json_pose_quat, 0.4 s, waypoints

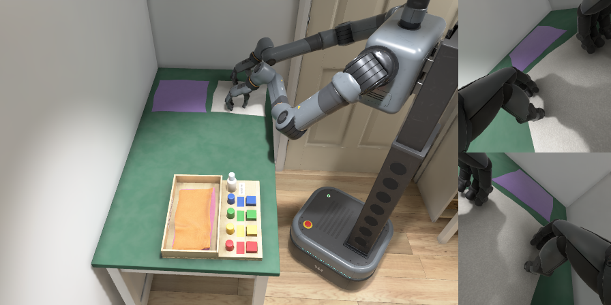R 696 -24 20, -1 0 -100, 86 51 -1, 39, tips 17 19 124, 26 75 125, 6 75 125, -15 74 121. L 610 122 20, 0 1 -100, -86 -51 0, 38, tips 17 -20 124, 26 -75 125, 6 -75 125, -15 -74 121. Base. Camera -152 1176 1051, 42 -55 -72, -79 -61 0
{"right": {"position": [0.696, -0.024, 0.020], "rotation": [0.004, -0.494, -0.870, 0.001], "gripper": 0.039, "thumb": [0.017, 0.019, 0.124], "index": [0.026, 0.075, 0.125], "middle": [0.006, 0.075, 0.125], "ring": [-0.015, 0.074, 0.121]}, "left": {"position": [0.610, 0.122, 0.020], "rotation": [0.004, -0.868, 0.497, 0.003], "gripper": 0.038, "thumb": [0.017, -0.020, 0.124], "index": [0.026, -0.075, 0.125], "middle": [0.006, -0.075, 0.125], "ring": [-0.015, -0.074, 0.121]}, "base": [0.000, 0.000, 0.000]}

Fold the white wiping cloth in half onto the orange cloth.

{"right": {"position": [0.695, -0.025, 0.017], "gripper": 0.038, "thumb": [0.017, 0.020, 0.124], "middle": [0.006, 0.074, 0.125]}, "left": {"position": [0.609, 0.122, 0.017], "index": [0.026, -0.074, 0.125], "middle": [0.006, -0.074, 0.125]}}
